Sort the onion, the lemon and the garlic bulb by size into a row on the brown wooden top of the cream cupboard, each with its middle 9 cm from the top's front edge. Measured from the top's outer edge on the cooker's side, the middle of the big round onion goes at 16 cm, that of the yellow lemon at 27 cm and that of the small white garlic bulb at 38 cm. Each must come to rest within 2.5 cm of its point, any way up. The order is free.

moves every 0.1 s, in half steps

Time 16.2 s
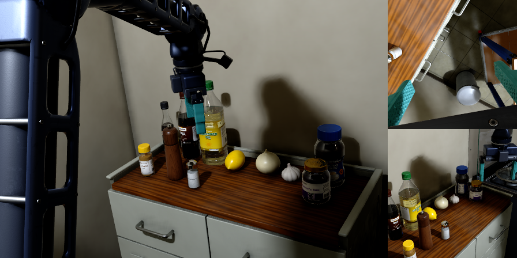C521 R492591495500600500520500402110e456498380

hold
R506504504500498500500
R518512510500494500500
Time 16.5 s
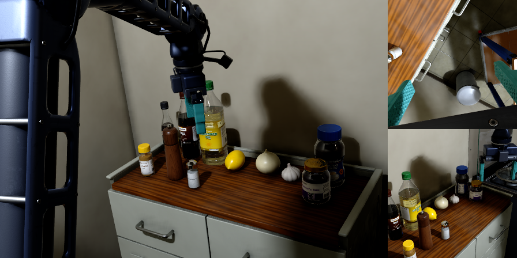C521 R492592495500600500520500402110e457498380

R540526524502486498500
R564540539504474496492
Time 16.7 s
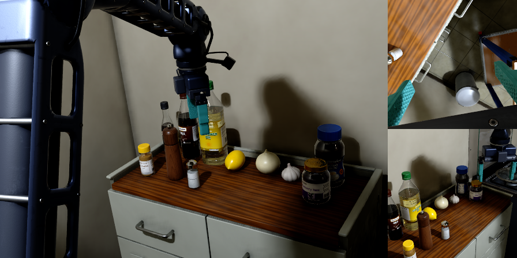C521 R495593496500600500523500403110e458499382

R580550549506464494500
R586556551506458494493
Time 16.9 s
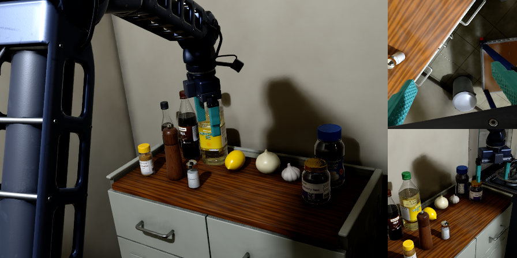C521 R501597500502600502532501405102e461502386

R582554551508454492500
R580550549508452492494
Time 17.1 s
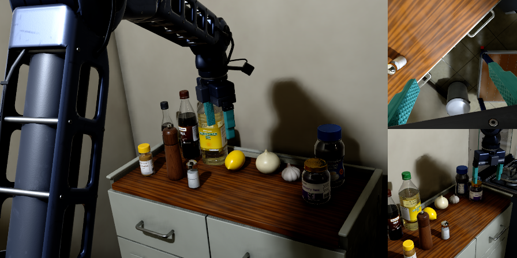C521 R508602505503600504544502410095e465504391

R574548547508452492500
R572546545508452492493
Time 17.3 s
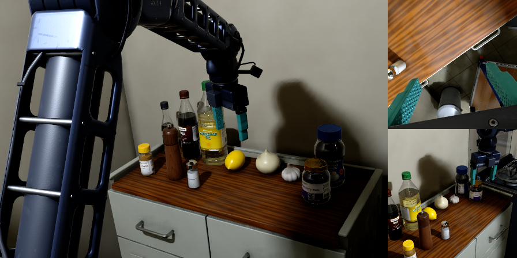C521 R514606509504600507556503418089e469507394

R572546543508454492500
R570544543508454492493
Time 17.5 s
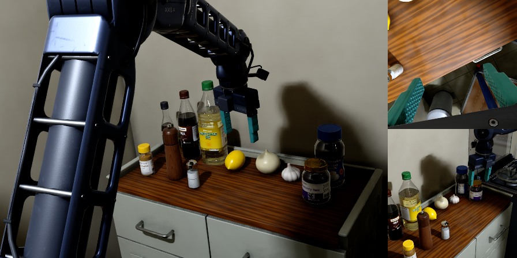C521 R520610512506599509567503426082e473510397

R568546543508454492500
R570546545508452492500
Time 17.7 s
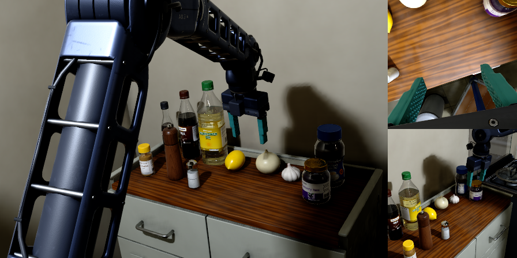C521 R526613516506599512577503436075e478513400

R572550545508452492500
R576552547508452492500
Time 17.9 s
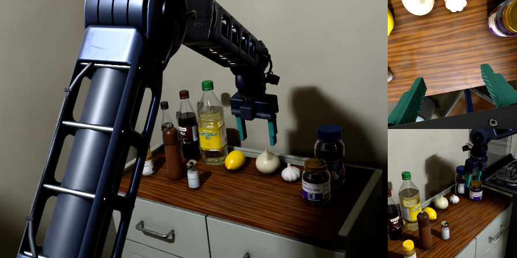C521 R532618520506599515585503447075e483516402

R580560549508454494500
R585568555508454494500
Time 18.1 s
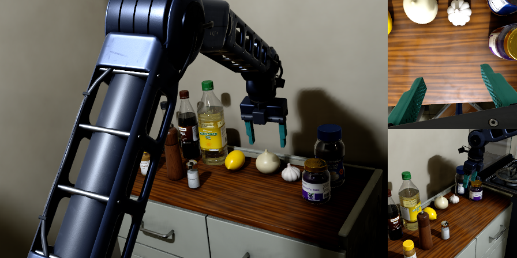C521 R538622524506598518592502460075e489521405

R584576551506462494500
R574578545504474496500
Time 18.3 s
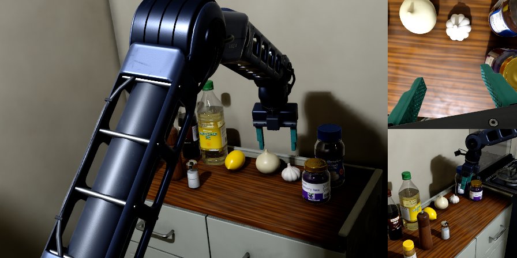C521 R546628528505598521596501471075e496527409

R552570530
R530556518502496498500
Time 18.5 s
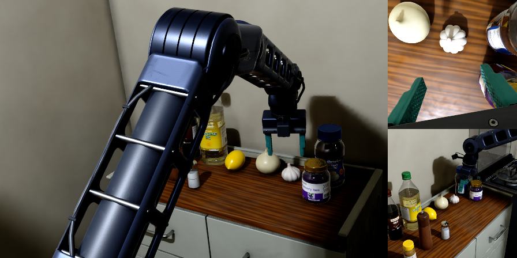C521 R551635531505598521597501476075e500533412

R510536508
hold
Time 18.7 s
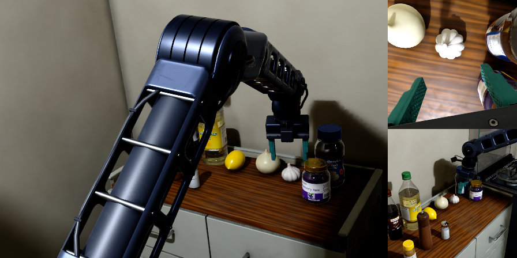C521 R553639532505597522597500477075e501535413

hold
hold
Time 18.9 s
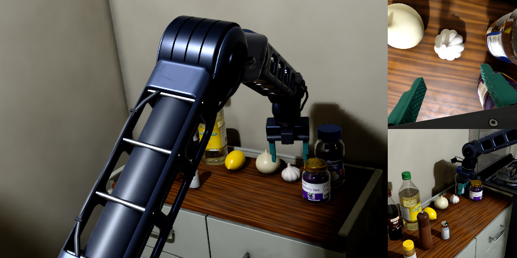C521 R553639532505597522597500477075e502535414

R500502500
R500512506
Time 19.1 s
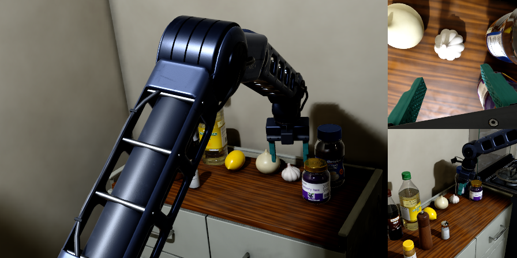C521 R553639532505597522597500477075e502535414

R502526514
R506550528
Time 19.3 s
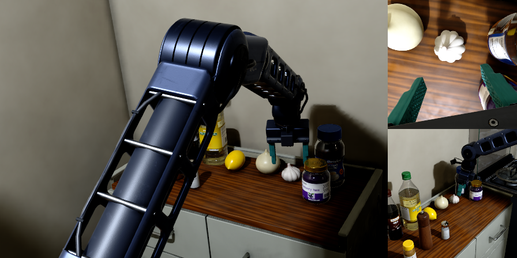C521 R553642533505597522597500477075e502536415

R510570540
R512580544500498500500
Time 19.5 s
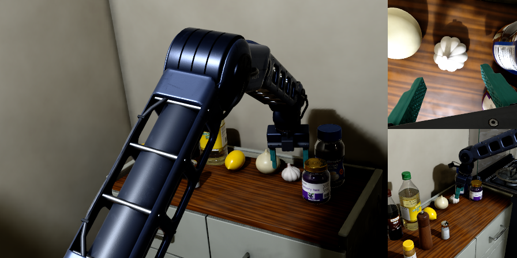C521 R554648537505597522597500477075e503540418

R512574542
R510554532
